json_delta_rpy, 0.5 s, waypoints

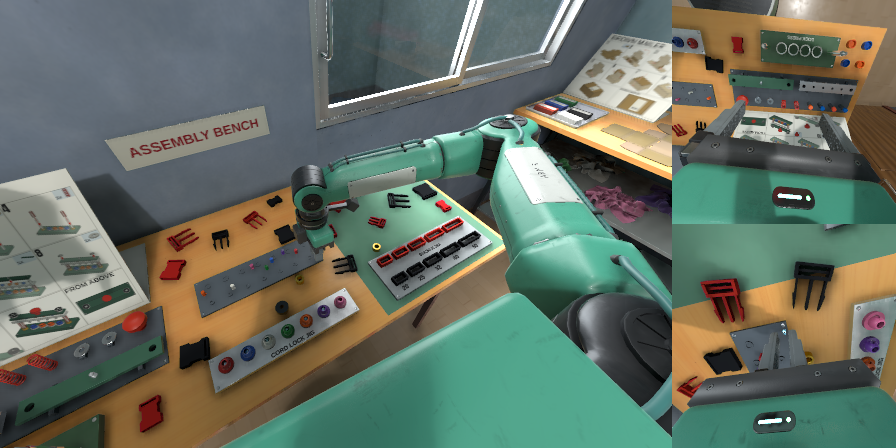R 496 -150 38, -1 -1 -100, -100 -5 1, 15. L 386 401 286, -1 0 -100, 0 100 0, 110. Base. Camera 126 -32 567, 61 -28 -74, -42 -91 0

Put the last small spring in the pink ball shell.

{"right": {"position": {"x": -0.8, "y": -0.9, "z": -14.7}}, "left": {"position": {"x": 0.2, "y": 0.2, "z": -0.3}, "rotation": {"roll": 0.1, "pitch": 0.0, "yaw": 0.0}}}
